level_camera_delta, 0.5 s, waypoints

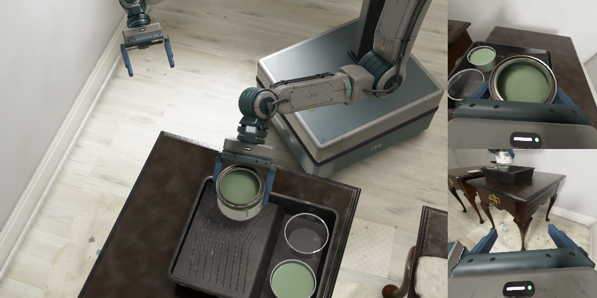R -260 1287 1074, 26 35 -90, -95 -9 -31, 110. L -11 1177 605, -22 58 -79, -96 0 26, 106. Camera 1891, -3 85 52, 100 4 0

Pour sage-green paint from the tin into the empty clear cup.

R500500500500500500500 L603499485523505505484
